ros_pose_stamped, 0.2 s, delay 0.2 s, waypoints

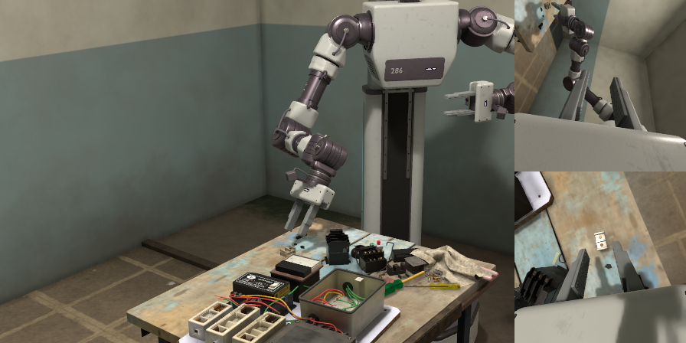R 533 -420 673, 33 -47 -82, -81 -58 0, 40. L 336 32 944, 26 -97 0, 0 0 100, 36. Camera 2189 -588 1365, -95 5 -30, 6 100 -4
right_pose: {position: {x: 0.5331, y: -0.4196, z: 0.6732}, orientation: {x: 0.848, y: -0.435, z: 0.269, w: 0.139}}
right_gripper: {position: 0.0399}
left_pose: {position: {x: 0.3359, y: 0.0315, z: 0.9438}, orientation: {x: 0.701, y: 0.092, z: 0.092, w: 0.701}}
left_gripper: {position: 0.0363}

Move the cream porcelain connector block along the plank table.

right_pose: {position: {x: 0.5326, y: -0.4193, z: 0.6689}, orientation: {x: 0.848, y: -0.435, z: 0.268, w: 0.140}}
left_pose: {position: {x: 0.3361, y: 0.0315, z: 0.9416}, orientation: {x: 0.701, y: 0.092, z: 0.092, w: 0.701}}
